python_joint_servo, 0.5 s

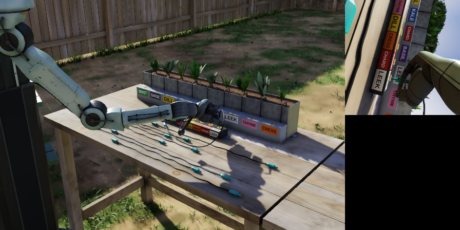R joints -46 34 63 59 -47 -131, 539 666 73, 59 67 -45, -71 70 10, 1, tips 23 40 128, 25 66 131, 8 54 75, -14 52 67. Torso joints 640. Base. Camera 1462 -642 760, -63 68 -38, 74 67 -3
arm.servo_j([-0.803, 0.591, 1.099, 1.023, -0.828, -2.289])
arm.gripper.move(0.001)
arm.move_thumb(0.023, 0.040, 0.128)
arm.move_index(0.025, 0.066, 0.131)
arm.move_middle(0.008, 0.054, 0.075)
arm.move_ring(-0.014, 0.052, 0.067)
torso.move(0.640)
base.move(0.000, 0.000, 0.000)

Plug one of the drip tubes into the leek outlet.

arm.servo_j([-0.802, 0.592, 1.061, 1.065, -0.805, -2.344])
arm.gripper.move(0.000)
arm.move_thumb(0.024, 0.051, 0.122)
arm.move_index(0.027, 0.056, 0.125)
